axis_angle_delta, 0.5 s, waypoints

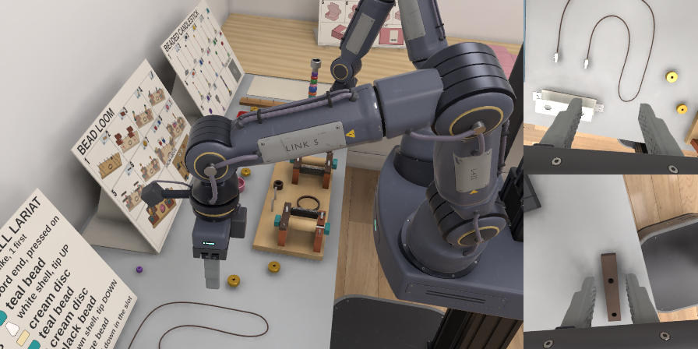R 292 -334 27, 0 0 -100, -98 22 0, 31. L 462 398 231, 0 -1 -100, 11 -99 1, 59. Base. Camera 324 891 813, 11 -78 -62, -98 -18 4

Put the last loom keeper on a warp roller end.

right position: 0.0 0.0 -1.4; rotation: 0.15 -0.97 0.19 0.1; gripper: 0.0
left position: 0.0 0.1 0.0; rotation: 0.84 -0.18 -0.50 0.5
base: 0.0 0.0 0.0
